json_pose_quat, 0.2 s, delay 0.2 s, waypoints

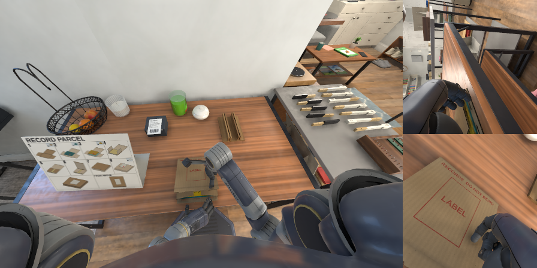R 274 -60 93, -49 1 -87, 87 -2 -49, 42, tips 15 7 119, 15 83 119, 6 43 74, -10 40 66, -22 39 59. L 178 0 24, 69 -2 -72, 2 100 -1, 83, tips 15 2 125, 21 -96 125, 4 -96 125, -12 -97 121, -28 -98 106. Base. Camera 100 -7 711, 57 -5 -82, -9 -100 0
{"right": {"position": [0.274, -0.060, 0.093], "rotation": [0.183, -0.690, -0.677, 0.178], "gripper": 0.042, "thumb": [0.015, 0.007, 0.119], "index": [0.015, 0.083, 0.119], "middle": [0.006, 0.043, 0.074], "ring": [-0.010, 0.040, 0.066], "little": [-0.022, 0.039, 0.059]}, "left": {"position": [0.178, 0.000, 0.024], "rotation": [0.374, 0.006, 0.927, -0.008], "gripper": 0.083, "thumb": [0.015, 0.002, 0.125], "index": [0.021, -0.096, 0.125], "middle": [0.004, -0.096, 0.125], "ring": [-0.012, -0.097, 0.121], "little": [-0.028, -0.098, 0.106]}, "base": [0.000, 0.000, 0.000]}

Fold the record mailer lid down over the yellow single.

{"right": {"position": [0.380, -0.006, 0.049], "rotation": [0.171, -0.692, -0.681, 0.169], "gripper": 0.046, "thumb": [0.015, 0.008, 0.119], "index": [0.015, 0.093, 0.120], "ring": [-0.010, 0.040, 0.067], "little": [-0.021, 0.039, 0.060]}, "left": {"position": [0.178, 0.000, 0.023], "rotation": [0.369, 0.005, 0.929, -0.010], "gripper": 0.084, "thumb": [0.015, 0.003, 0.125], "index": [0.021, -0.097, 0.125]}, "base": [0.001, 0.000, 0.000]}
